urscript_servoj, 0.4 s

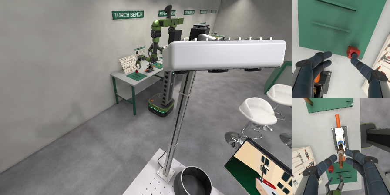R joints -23 -9 127 -16 -82 -157, 426 -108 1093, -1 0 -100, -100 5 1, 18, tips 0 -19 146, 12 17 147, -12 17 147. L joints -11 -2 90 -15 -50 -156, 508 162 913, 0 -1 -100, 99 14 -1, 47, tips 0 32 146, 12 -32 146, -12 -31 146. Torso joints 824. Base. Camera -1060 1830 1866, 51 -63 -59, -77 -64 1
servoj([-0.3999, -0.1510, 2.2102, -0.2843, -1.4297, -2.7468]) # right
rq_move(218) # right
set_thumb([0.000, -0.019, 0.146]) # right
set_index([0.012, 0.017, 0.147]) # right
set_middle([-0.012, 0.017, 0.147]) # right
servoj([-0.1842, -0.0374, 1.5632, -0.2618, -0.8744, -2.7171]) # left
rq_move(160) # left
set_thumb([0.000, 0.032, 0.146]) # left
set_index([0.012, -0.032, 0.146]) # left
set_middle([-0.012, -0.031, 0.146]) # left
set_torso([0.824])
set_base([0.000, 0.000, 0.0000])

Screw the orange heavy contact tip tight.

servoj([-0.4022, -0.1546, 2.2130, -0.3004, -1.4274, -2.7161]) # right
rq_move(245) # right
set_thumb([0.000, -0.010, 0.146]) # right
set_index([0.012, 0.009, 0.147]) # right
set_middle([-0.012, 0.011, 0.147]) # right
rq_move(161) # left
set_thumb([0.000, 0.032, 0.145]) # left
set_index([0.012, -0.031, 0.146]) # left
set_base([0.000, 0.000, -0.0002])
